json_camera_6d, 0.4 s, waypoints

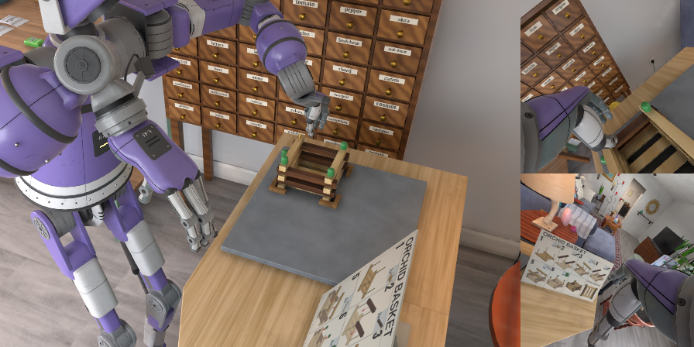R -115 54 715, -2 78 63, 81 39 -45, 96, tips 15 -12 123, 21 106 124, 4 106 125, -13 107 122. L 147 -122 1420, -1 77 63, -51 54 -67, 29, tips 15 -24 124, 24 -69 125, 6 -69 125, -10 -40 65. Base. Camera 927, 3 -78 -63
{"right": {"position": [-0.115, 0.054, 0.715], "rotation": [0.590, -0.496, 0.637, 0.807, 0.386, -0.447], "gripper": 0.096, "thumb": [0.015, -0.012, 0.123], "index": [0.021, 0.106, 0.124], "middle": [0.004, 0.106, 0.125], "ring": [-0.013, 0.107, 0.122]}, "left": {"position": [0.147, -0.122, 1.420], "rotation": [0.858, 0.332, -0.392, -0.514, 0.538, -0.668], "gripper": 0.029, "thumb": [0.015, -0.024, 0.124], "index": [0.024, -0.069, 0.125], "middle": [0.006, -0.069, 0.125], "ring": [-0.010, -0.040, 0.065]}, "base": [0.000, 0.000, 0.000]}

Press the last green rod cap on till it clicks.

{"right": {"position": [-0.114, 0.054, 0.715], "rotation": [0.590, -0.495, 0.637, 0.807, 0.386, -0.448], "gripper": 0.096, "thumb": [0.015, -0.012, 0.123], "index": [0.021, 0.106, 0.124], "middle": [0.004, 0.106, 0.125], "ring": [-0.013, 0.107, 0.122]}, "left": {"position": [0.075, -0.110, 1.471], "rotation": [0.978, 0.151, -0.142, -0.205, 0.609, -0.766], "gripper": 0.029, "thumb": [0.015, -0.024, 0.124], "index": [0.023, -0.069, 0.125], "middle": [0.006, -0.069, 0.125], "ring": [-0.010, -0.040, 0.066]}, "base": [0.000, 0.000, 0.000]}
